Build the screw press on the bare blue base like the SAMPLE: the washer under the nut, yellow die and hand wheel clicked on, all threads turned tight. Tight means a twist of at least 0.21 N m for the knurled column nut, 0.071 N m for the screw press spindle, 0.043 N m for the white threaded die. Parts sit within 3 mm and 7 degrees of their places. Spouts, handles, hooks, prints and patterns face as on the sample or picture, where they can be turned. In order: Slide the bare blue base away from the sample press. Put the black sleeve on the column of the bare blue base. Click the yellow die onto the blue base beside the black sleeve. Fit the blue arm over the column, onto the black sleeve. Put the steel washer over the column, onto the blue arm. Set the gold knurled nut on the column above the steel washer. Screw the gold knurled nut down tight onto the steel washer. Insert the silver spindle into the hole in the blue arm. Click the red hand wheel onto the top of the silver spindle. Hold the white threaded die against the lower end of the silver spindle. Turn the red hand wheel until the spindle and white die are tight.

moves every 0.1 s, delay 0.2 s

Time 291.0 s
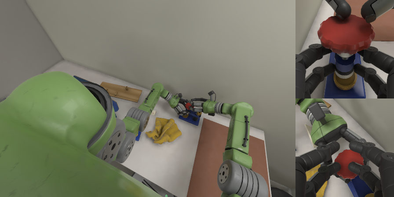C553 R570657351441557556578525557013t518486646i518514647m482514647r482486646e570614247 L569679353582541460456500410026t518521646i518479647m482478646r482521646e488630310 E539553

R483507498 Lt500487495i500520492m500524491r500476491
R485507505m500505502 Li500519492m500523491r500477491
R489508510m500504502 Lt500492497i500517493m500520492r500479492
R495508512m500503502 Lt500494497i500515494m500518493r500481493
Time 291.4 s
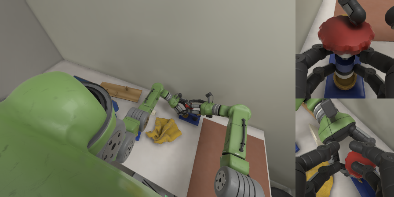C553 R564657350441558557579524557013t518486646i518514647m482518647r482486646e567615246 L569679353582541460457500410015t519515644i518484645m482479646r482521646e488630310 E539553

R501507512m500502502 Lt500495498i500513495m500517494r500482494
R507507509 L500499498m500516494r500483494
R511506505 Li500512495
R514505498 Lm500516495
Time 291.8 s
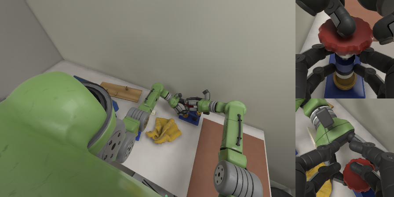C553 R564657355441558556578525557013t518486646i518514647m482513646r482486646e569613251 L569679353582541460457500410015t519515644i518484645m482479646r482521646e488630310 E539553

R514505491m500510503
R511506484m500510503 Lt500496498i500512496r500483494
R505506480
R497507480
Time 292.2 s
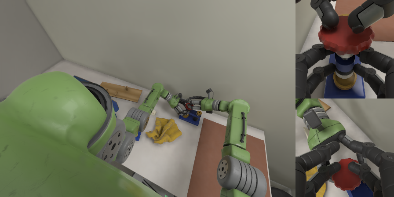C553 R570657355441558556578525557013t518486646i518514647m482514647r482486646e571613251 L569679353582541460457500410015t519515644i518484645m482479646r482521646e488630310 E539553

R491507483 Lt500496499i500511496m500515495r500484495
R485507489
R482507495m500504501
R483507502
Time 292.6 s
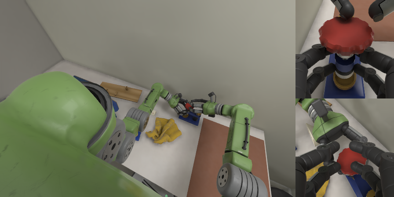C553 R569657349441558557579524557013t518486646i518514647m482517647r482486646e568615245 L569679353582541460457500410015t519515644i518483645m482479646r482521647e488630310 E539553

R486507507 Lt500497499i500510496m500514495r500485495
R491507511m500503502 Lt500498499i500509497m500513496r500486495
R497507513 Lt500499499i500508497m500512496r500487495
R504506512m500503502 Li500507498m500511497r500488496
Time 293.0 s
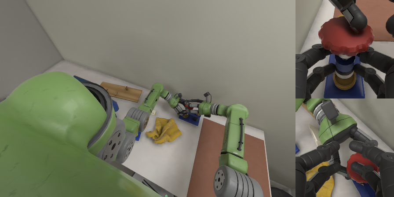C553 R563657351441558556578524557013t518486646i518514647m482517646r482486646e567615247 L569679353582541460457500410015t519515645i518483645m482479646r482521647e488630310 E539553

R509506508m500505503 Li500508497m500512496r500487495
R513505502 L500500498t499496499i500511496m500516495r500483494
R515505496m500510504 Lt499494498i500514495m500519493r500480493
R514505488 Lt500493498i500515494r500479492
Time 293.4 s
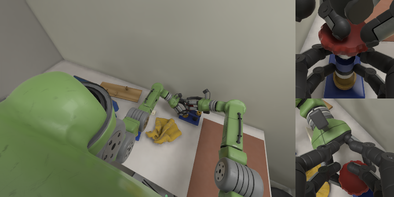C553 R566658356440558556578525557013t518486646i518514647m482510645r482486646e570613252 L569679353582541460457500410016t519515644i518484645m482479647r482522646e488630310 E539553

R510505482m500511503 Lt500494498r500480493
R503506480 Lt500497499i500510496m500514495r500484495
R495507481 Lt500499500i500507498m500510497r500488497
R489507485 Li500508497m500511496r500487496
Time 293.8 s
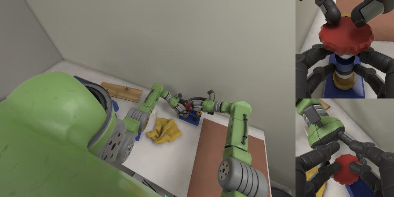C553 R571657353441557556578525557013t518486646i518514647m482515647r482486646e571613249 L569679353582540460457500410015t519515644i518484645m482479646r482521646e488630310 E539553

R484507490 Lt500498499m500512496r500486495
R482508497m500501501 Li500509497m500513495r500485495
R482509503m500499501 Li500508497m500512496r500486495
R486508509m500498501 Li500509497m500513495r500485495
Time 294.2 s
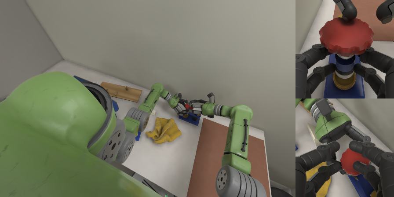C553 R567657349442558557579524557013t518486646i518514647m482521648r482486646e567615245 L569679353582541460457500410016t519515644i518483645m482479647r482522647e488630310 E539553

R492507513m500499501 Lt499497499i500510497m500514495r500484495
R499506514 Lm500515495
R506505512500499500500
R509504506503497498500m500509504 Li500511496
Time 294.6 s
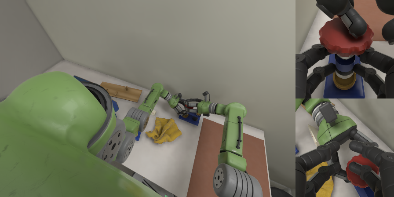C553 R563658354441558556578525557013t518486646i518514647m482510645r482486646e568614250 L569679353582541460457500410016t519515644i518483645m482479647r482522647e488630310 E539553

R510504500506494495500m500513505 L500500499t500497499i500510496
R509505495508492492500m500514505 Lm500514495r500485495
R507506492508492491500m500516505 Lt500498500i500508498m500512496r500486496
R505509491508492491500m500517505 Lt500497499i500509497m500513495r500485495
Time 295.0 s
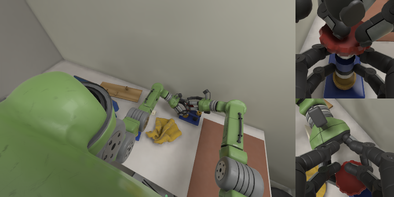C553 R566658356440558556576518563013t518486646i518514647m482507644r482486646e570614252 L569679353582540460457500410016t519515644i518483645m482479647r482522647e489630310 E539553

R504510491507492492500m500518505
R503511492504494495500m500518505 Lt500499500i500508497m500512496r500487496
Rm500517504 Li500507497m500511496r500488496
Rm500516504 Lt499500500i500506498r500489497
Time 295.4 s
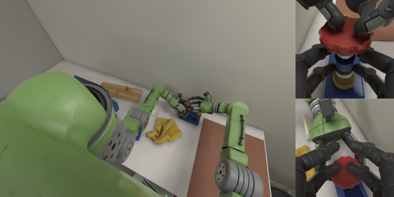C553 R568658354441557556569501572013t518486646i518514647m482513646r482486646e570616250 L570679353582541460457500410016t519515644i518483646m482479646r482521647e489630311 E539553

Lt499501500i500505498m500509497r500490497
Rr500499501 Lt499502501i500504499m500508498r500492498
R502511496499504499500 Li500503499
R502511496498509499500 Lt500501500i500505498m500510497r500490497
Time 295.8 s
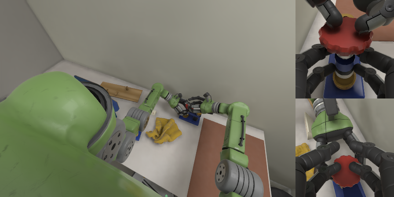C553 R568658354440557556568500573013t518486646i518514647m482514646r482486646e571616251 L570679353582541460457500410016t518515645i518483645m482478647r482522647e489630311 E539553

R501511496498512500500m500514504r500499501 Li500504499m500509497
R501512495498513500500 Lt500502500i500503499m500507497r500492497
R501512495498514500500 Lt500501500i500505499m500509497r500491497
R501512495498513500500m500512503 Lt500497499i500509497m500513496r500487496
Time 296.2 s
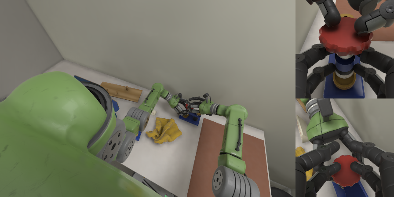C553 R568658354450557565579499562013t518486646i518514647m482516647r482486646e566619244 L570679353582541460456500410017t519516645i518483646m482478647r482521647e489630311 E539553

R501512495498512500500r500498501 Lt500493498i500514495m500518494r500482494
R502512496498510500500m500511503 Lt500492497i500516493m500521492r500479492
R501512496498506500500m500509503 Lt500494498m500519493r500480493
Rm500506502 Lt500496498i500513495m500516494r500483494
